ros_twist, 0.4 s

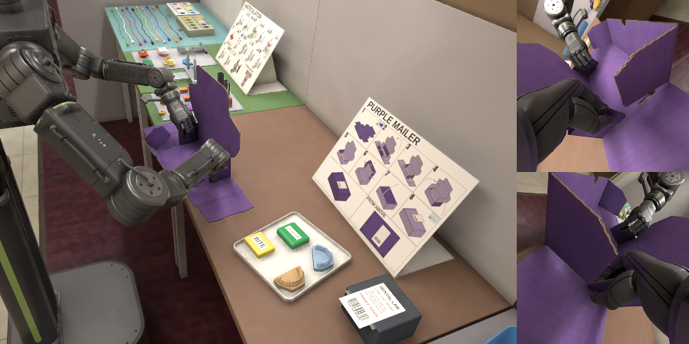R 485 -105 21, 33 11 -94, -7 99 9, 14, tips 13 26 104, 18 52 105, 4 52 105, -11 54 102, -24 54 92. L 454 123 40, 21 -5 -98, -17 98 -8, 0, tips 14 -33 103, 18 -43 106, 3 -44 105, -10 -45 101, -24 -46 92. Base. Camera 164 -1087 807, 35 73 -59, 92 -39 6

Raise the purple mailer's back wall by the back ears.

right_twist: {linear: {x: 0.000, y: 0.000, z: 0.000}, angular: {x: 0.00, y: 0.00, z: 0.00}}
right_gripper: {position: 0.002}
right_thumb: {thumb_x: 0.001, thumb_y: 0.014, thumb_z: 0.001}
right_index: {index_x: 0.000, index_y: -0.015, index_z: 0.000}
right_middle: {middle_x: 0.000, middle_y: -0.019, middle_z: 0.000}
right_ring: {ring_x: 0.000, ring_y: -0.017, ring_z: 0.000}
right_little: {little_x: -0.001, little_y: -0.016, little_z: 0.000}
left_twist: {linear: {x: 0.000, y: 0.000, z: 0.000}, angular: {x: 0.00, y: 0.00, z: 0.00}}
left_gripper: {position: 0.000}
left_thumb: {thumb_x: 0.000, thumb_y: 0.000, thumb_z: 0.000}
left_index: {index_x: 0.000, index_y: 0.000, index_z: 0.000}
left_middle: {middle_x: 0.000, middle_y: 0.000, middle_z: 0.000}
left_ring: {ring_x: 0.000, ring_y: 0.000, ring_z: 0.000}
left_little: {little_x: 0.000, little_y: 0.000, little_z: 0.000}
cmd_vel: {linear: {x: 0.000, y: 0.000}, angular: {z: 0.000}}
